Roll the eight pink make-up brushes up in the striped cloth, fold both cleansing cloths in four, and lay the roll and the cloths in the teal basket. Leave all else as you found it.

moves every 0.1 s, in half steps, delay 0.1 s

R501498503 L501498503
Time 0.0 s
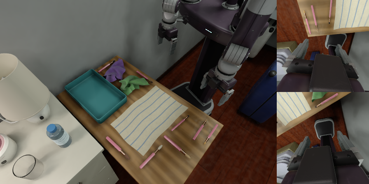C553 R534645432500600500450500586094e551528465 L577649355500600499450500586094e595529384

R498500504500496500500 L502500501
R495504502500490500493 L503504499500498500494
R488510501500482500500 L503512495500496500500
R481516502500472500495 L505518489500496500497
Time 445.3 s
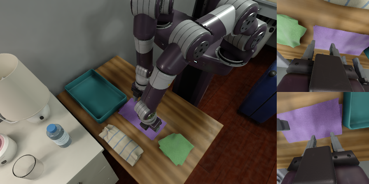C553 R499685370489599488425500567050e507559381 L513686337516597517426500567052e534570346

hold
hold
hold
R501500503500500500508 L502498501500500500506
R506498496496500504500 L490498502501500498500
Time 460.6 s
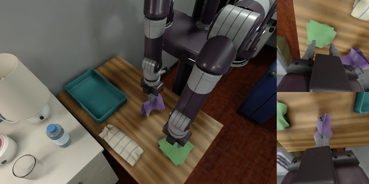C553 R515669368505600496426506566003e515544387 L535674314506600507424500565049e553555336

R513492518
R508496511
hold
hold
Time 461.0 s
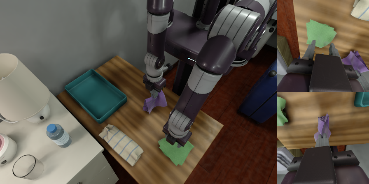C553 R517668370505600496426506566003e517543389 L535673314506600507424500565049e553555336

hold
hold
hold
hold
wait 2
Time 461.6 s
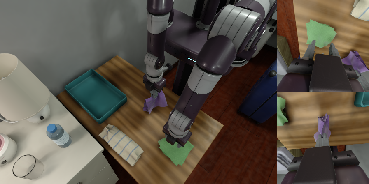C553 R517668370505600496426506566003e516543388 L535674314506600507424500565049e553555336

hold
R500498504496500496500
R499496506493500492500
R498494508488500487500
R498494513484502483500
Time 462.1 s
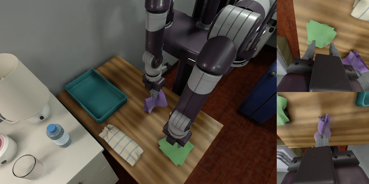C553 R516668371512599490426516566003e515545396 L535674314506600507424500565049e553555336

R499494515483502480500
R499496515483502480500
R498496517483502480500
R495498518483502480500
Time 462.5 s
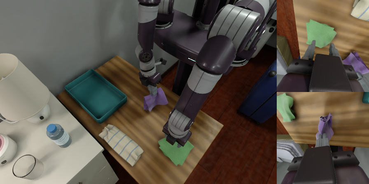C553 R516667373524594478430533564003e512549412 L535673314506600507424500565049e553555336

R492502521484500483500e477518533
R486506524487500487500e472516515
R483510525490500488500e469514509
R482512527491500491500e467516503
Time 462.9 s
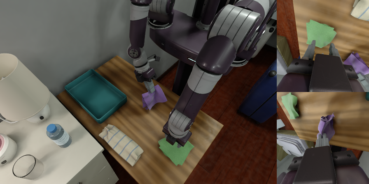C553 R513668378534588468435547560003e506553417 L535674314506600507424500565049e553555336

R482512527493500492500e465514503
R483512525495500493500e464514504
R481516524496500496500e463516502
R479518523496500496500e461516498
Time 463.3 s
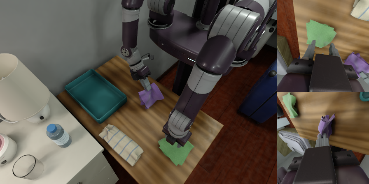C553 R509671383539585464438553557003e498556418 L535673314506600507424500565049e553555336

R480518521e462518499
R480518521498500499500e466520501
R480518521496500498500e463520502
R480520521
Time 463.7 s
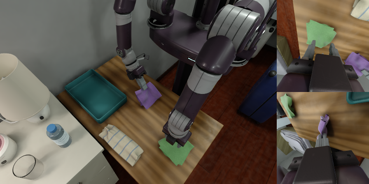C553 R504676387541583462439556556003e490560418 L535673314506600507424500565049e553555336

R478520521498502499500
R480520521499502497500
R480520521
R480520521498500499500
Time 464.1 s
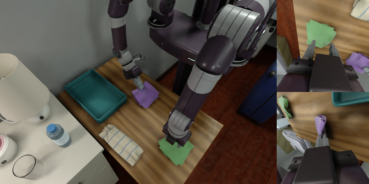C553 R499680392542582461440558556003e484565421 L535673314506600507424500565049e553555336

R480520521
R481520520
R479520519500500500500
R481522520
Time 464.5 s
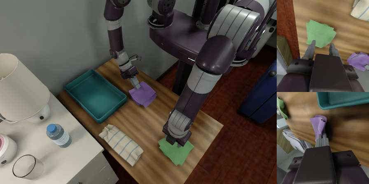C553 R495685396543581460441559555003e479570424 L535673314506600507424500565049e553555336

R480522521
R478520521500500500500
R478518521
R480516521
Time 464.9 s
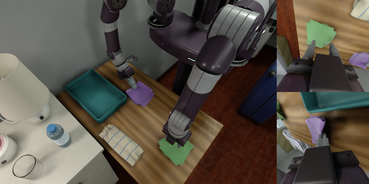C553 R490690400544581460441559555003e474575428 L535673314506600507424500565049e553555336

R485512517
R489508512
hold
hold
